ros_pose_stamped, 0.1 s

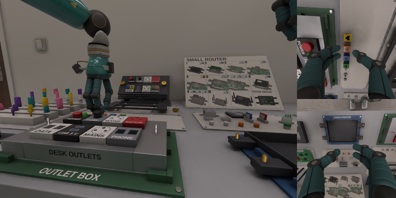R 414 -231 216, 0 0 -100, 0 100 0, 30, tips 0 -24 146, 12 23 147, -12 23 147. L 536 193 51, 0 0 -100, 100 -5 0, 29, tips 0 24 146, 12 -23 146, -12 -22 147. Base. Camera 184 10 134, 98 11 -16, 11 -99 0
right_pose: {position: {x: 0.4139, y: -0.2306, z: 0.2159}, orientation: {x: 0.001, y: 1.000, z: 0.001, w: 0.000}}
right_gripper: {position: 0.0304}
right_thumb: {thumb_x: 0.0000, thumb_y: -0.0241, thumb_z: 0.1456}
right_index: {index_x: 0.0115, index_y: 0.0235, index_z: 0.1467}
right_middle: {middle_x: -0.0115, middle_y: 0.0235, middle_z: 0.1467}
left_pose: {position: {x: 0.5359, y: 0.1934, z: 0.0508}, orientation: {x: -0.725, y: -0.689, z: 0.001, w: 0.000}}
left_gripper: {position: 0.0291}
left_thumb: {thumb_x: 0.0000, thumb_y: 0.0238, thumb_z: 0.1455}
left_index: {index_x: 0.0115, index_y: -0.0228, index_z: 0.1464}
left_middle: {middle_x: -0.0115, middle_y: -0.0222, middle_z: 0.1465}
base: {forward: 0.0000, left: 0.0000, turn_left: 0.000}

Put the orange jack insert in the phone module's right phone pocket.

right_pose: {position: {x: 0.4139, y: -0.2307, z: 0.2158}, orientation: {x: 0.001, y: 1.000, z: 0.001, w: 0.000}}
right_gripper: {position: 0.0308}
right_thumb: {thumb_x: 0.0000, thumb_y: -0.0243, thumb_z: 0.1456}
right_index: {index_x: 0.0115, index_y: 0.0230, index_z: 0.1470}
right_middle: {middle_x: -0.0115, middle_y: 0.0230, middle_z: 0.1470}
left_pose: {position: {x: 0.5379, y: 0.1948, z: 0.0444}, orientation: {x: -0.721, y: -0.692, z: 0.001, w: 0.000}}
left_gripper: {position: 0.0293}
left_thumb: {thumb_x: 0.0000, thumb_y: 0.0234, thumb_z: 0.1454}
left_index: {index_x: 0.0115, index_y: -0.0229, index_z: 0.1463}
left_middle: {middle_x: -0.0115, middle_y: -0.0223, middle_z: 0.1465}
base: {forward: -0.0001, left: 0.0001, turn_left: 0.000}
